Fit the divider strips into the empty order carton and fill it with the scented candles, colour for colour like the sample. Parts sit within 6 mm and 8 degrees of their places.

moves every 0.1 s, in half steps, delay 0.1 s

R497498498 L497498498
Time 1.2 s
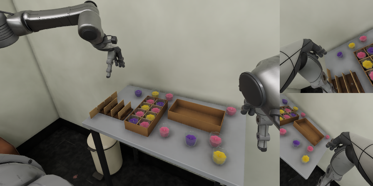C531 R562573326500600500533500594104t509490633i525612635m507613635r489613631e549565225 L466574427500600500466500406104t509510633i525388635m506387635r489387631e369519404

hold
Rr500489501
Rr499455493
Ri501500500r499437468
Rr500449443
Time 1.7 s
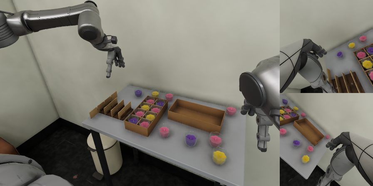C531 R562573326500600500533500594104t509490633i525612635m507613635r488566621e549565225 L466574427500600500466500406104t509510633i525388635m506387635r489387631e369519404

Rr500478451
hold
Rr501500493
Rr501500498
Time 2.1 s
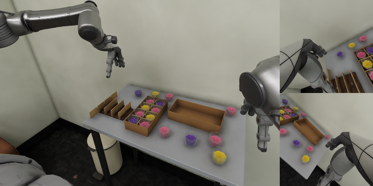C531 R562573326500600500533500594104t509490633i526612635m507613635r488544572e549565225 L466574427500600500466500406104t509510633i525388635m506387635r489387631e369519404

Re502506504
Re505520517
Re507532526
R495498503t501504501i500498501m500498500e507532526 L493496499
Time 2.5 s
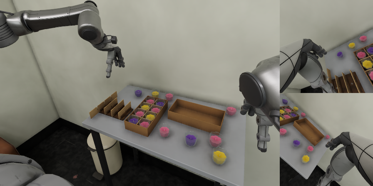C531 R562573326500600500533500594104t509490633i526612635m507613635r489544572e549569227 L466574427500600500466500406104t509510633i525388635m506387635r489387631e369519404

R474506520500492500500t501507501i500494501m500495500e509514525 L469488504
R449512542501484498500t501509500i500491500m500492500 L441474507
R426518561501476498500t502510500i500492499m500490500 L413466510
R415520573503472500500t502510500m500489500 L397458511
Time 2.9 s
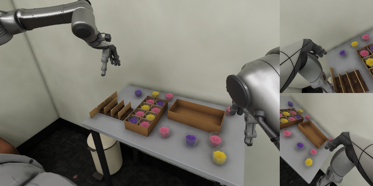C531 R554576334500600500524500597086t510500634i526601636m506604635r489544572e552569233 L456569428500600500466500406104t509510633i525388635m506387635r489387631e359517404

R411524578503470502500t502510500i500495499m500489500 L393458513
R412524576503470502500t502510500i500493500m500490500 L396458512
R412526576503470502500t502510500i500490500m500490500 L402460512
R412526576504470501500t502510500i500490500m500489500e522450566 L407462511
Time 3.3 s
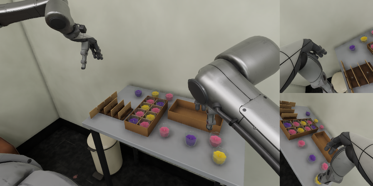C531 R536581350499600500503500600062t512513634i526593635m506590635r489544572e556559243 L436561431500600500466500406104t509510633i525388635m506387635r489387631e339514402

R412524576506470502500t502510500i500489500m500489500e520490587 L423468508
R411524578505472504500t501509500i500489500m500489500e521534603 L442476505
R413524579505472504500t501509500i500489500m500490500 L470484502
R411526580504470501500t501508500i500490500m500495500
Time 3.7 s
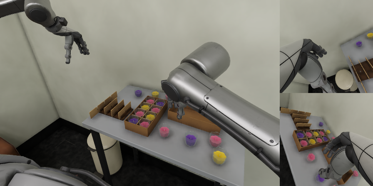C531 R519587366498600502483498599036t514525634i526579635m506576635r489544572e560561262 L424556433500600500466500406104t509510633i525388635m506387635r489387631e328514399

R410526579504470501500t500502500i500495500m500495500
R408526578504470501500t500502500i500495500
R409524576503470502500t500502499i500498499m500498499
R409524576503470502500t501515496i499493498m500493497r500500497
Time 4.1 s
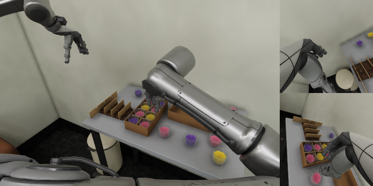C531 R501593382497600502463497593026t515529634i526571635m506571635r489544572e558573288 L424556433500600500466500406104t509510633i525388635m506387635r489387631e328513398

R411526578504470501500t500501500i500499500m500499500r500500499
R410526579504470501500t500504500i500498500m500498500
R413526579504470501500t500511497i499494499m500494498r500500498
R411526578503470502500t499498500i500501500m500501500r500500501
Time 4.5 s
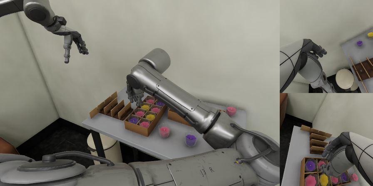C531 R481599400496600503442495581008t517541631i525566634m506565633r489544569e549581311 L423556433500600500466500406104t509510633i525388635m506387635r489387631e328513398

R411526578503470502500t499492502i501504501m500504502 L497498498
R411524578504470501500
R413526579504472501500
R414526577506472502500
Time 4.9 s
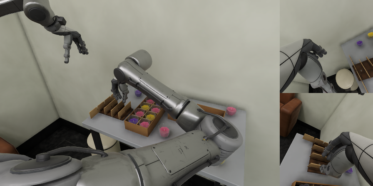C531 R465604414495600503428494569024t515531634i526571635m506570636r489544571e536584330 L423556433500600500466500406104t509510633i525388635m506387635r489387631e328513398

R414526577504472501500
R412526576503470502500
R417528572503472502500
R426534564504476501500
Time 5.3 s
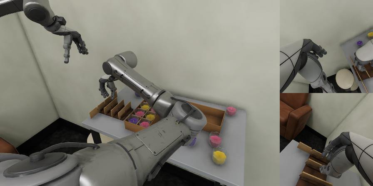C531 R448610430493600503416493553024t515530634i526571635m506571636r489544571e520584346 L423556433500600500466500406104t509510633i525388635m506387635r489387631e328513398

R447538548504486501500
R468540528
R487528510
hold
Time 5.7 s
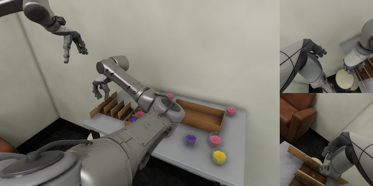C531 R440617437493600503412492547024t515530634i526571635m506571636r489544571e511585352 L423556433500600500466500406104t509510633i525388635m506387635r489387631e328513398

hold
hold
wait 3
R501496496 L501496496
hold
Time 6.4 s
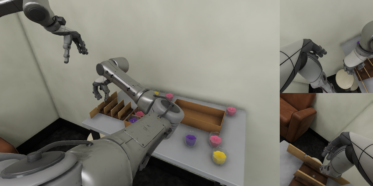C531 R440617437493600504412491548024t515530634i526571635m506571636r489544571e511586351 L423556433500600500466500406104t509510633i525388635m506387635r489387631e328513398

hold
hold
R500514497t500502500i500499500m500498500
R500530497t501506500i500496500m500494500
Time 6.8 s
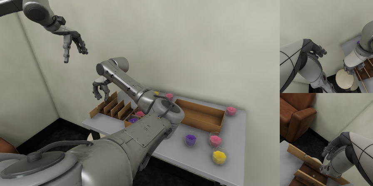C531 R440619437493600504412492548022t515531634i526570635m506569636r489544571e511586351 L423556433500600500466500406104t509510633i525388635m506387635r489387631e328513398

R501530496
R502516497t501505500i500496500m500494499
R501506498t501504500i500496500m500494499
R500500497t501504500i500496500m500495500
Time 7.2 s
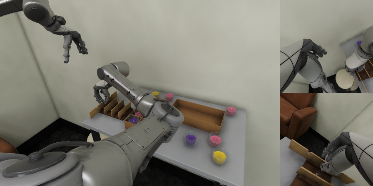C531 R440623437492600504412491548010t516537634i526566635m506562635r489544571e511589350 L423556433500600500466500406104t509510633i525388635m506387635r489387631e328513398

Rt501504500i500495500m500496500
Rt501504500i500495500m500496500
Rt501504500i500495500m500495500
R501496498t500499500i500495500m501500500
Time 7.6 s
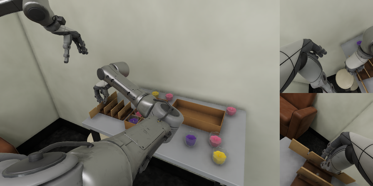C531 R440623437493600504412491548001t517541635i526560635m507558636r489544571e511589350 L423556433500600500466500406104t509510633i525388635m506387635r489387631e328513398

R501484498t500501500m500499500
R501470498t501509497i499498499m500496498r500500499
R500452497t502517494i498495497m499492496r500500497
R500444497t502521492i497493496m499490495
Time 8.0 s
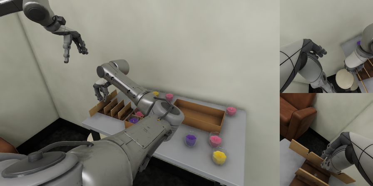C531 R440616437493600504413491548000t517543634i526558635m507557635r489544569e511586351 L423556433500600500466500406104t509510633i525388635m506387635r489387631e328513398

R500446497t502519492i498491496m499491495r500500497
R500454497t502519493r500500497
R500472497t501518493r500500497
Rt501518493r500501497
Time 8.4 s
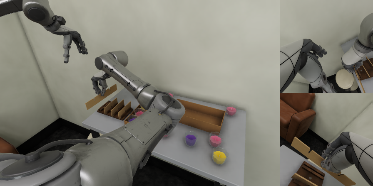C531 R440609437493600504412491548000t517543634i526558635m507556635r489544566e512582353 L423556433500600500466500406104t509510633i525388635m506387635r489387631e328513398

Rt501518493r500501497
Rt501518493r500501497
R502496497t501518493r500501497
R512476494t501518493
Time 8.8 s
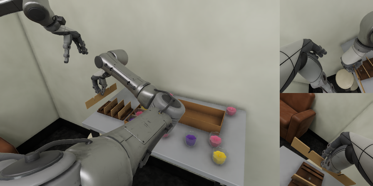C531 R440608437493600504412492548000t517543634i526558635m507556635r489545562e512581353 L423556433500600500466500406104t509510633i525388635m506387635r489387631e328513398

R527456491500502500500t501518493r500501498
R555456482500506500500t501518493r500501499
R578470475500512500500t501518493
R593486472500524500500t501518493
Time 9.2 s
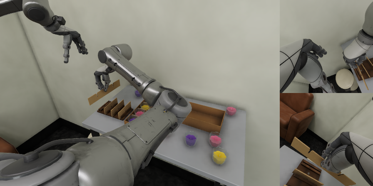C531 R450601434493600505415491551000t517543634i526558635m507556635r489546560e519579349 L423556433500600500466500406104t509510633i525388635m506387635r489387631e328513398

R593496472500532500500t501518493
R591498472501538498500t501518493
R591498472500538497500t501518493
R591498472500540497500t501518493
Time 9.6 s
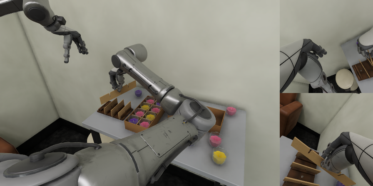C531 R469601429495600507430492571000t517543634i526558635m507556635r489546560e532581337 L423556433500600500466500406104t509510633i525388635m506387635r489387631e328513398

R591500472500538497500t501518493
R591500472501538498500t501518493
R592498473501538498500t500518493
R591498472501540498500t500518493
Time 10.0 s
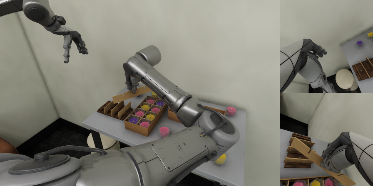C531 R488601424498600508452492587000t517543634i526558635m507556635r489546560e541582325 L423556433500600500466500406104t509510633i525388635m506387635r489387631e328513398

R589498474500540497500t500518493
R589498474500538497500t500518493
R589498474500538497500t500518493
R591500472500540497500t500518493
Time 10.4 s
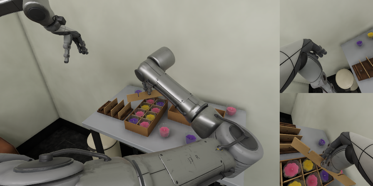C531 R507601418501600509478492597000t517543634i526558635m507556635r489546560e547582314 L423556432500600500466500406104t509510633i525388635m506387635r489387631e328513398

R591498472501540498500t500518493
R589498474501538498500t500518493
R589498474500538497500t500518493
R589498474500538497500t500518493
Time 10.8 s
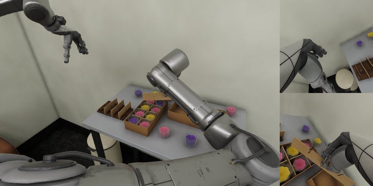C531 R526601413504600508506491599000t517543634i526558635m507556635r489546560e551582305 L423556432500600500466500406104t509510633i525388635m506387635r489387631e328513398

R588498472500540497500t500518493
R589498474500540497500t500518493
R587500474500538497500t500518493
R581512477500534497500t500518493
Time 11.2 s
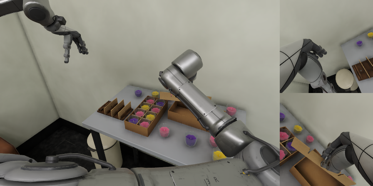C531 R545601408507600507533491594000t517543634i526558635m507556635r489546560e553581298 L423556432500600500466500406104t509510633i525388635m506387635r489387631e328513398

R570524479501530498500t500518493
R544536486501518498500t500518493
R519542492t499518493
R502530497t499518493
